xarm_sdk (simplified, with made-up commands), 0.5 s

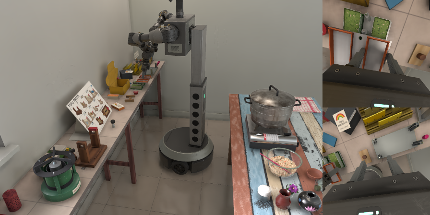R 447 -299 1003, 34 0 -94, 0 -100 0, 60. L 429 -40 892, 17 10 -98, 13 -99 -8, 64. Base. Camera -538 2156 1794, 30 -83 -46, -95 -32 -4
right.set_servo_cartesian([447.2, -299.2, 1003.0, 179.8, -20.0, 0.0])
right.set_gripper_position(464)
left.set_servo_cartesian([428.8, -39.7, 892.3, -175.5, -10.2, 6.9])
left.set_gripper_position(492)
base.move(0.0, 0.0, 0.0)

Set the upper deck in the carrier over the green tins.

right.set_servo_cartesian([447.0, -299.5, 1003.0, 179.8, -20.0, 0.0])
left.set_servo_cartesian([460.4, -35.2, 891.8, -175.1, -10.1, 6.8])
left.set_gripper_position(419)
base.move(0.2, 0.0, 0.0)
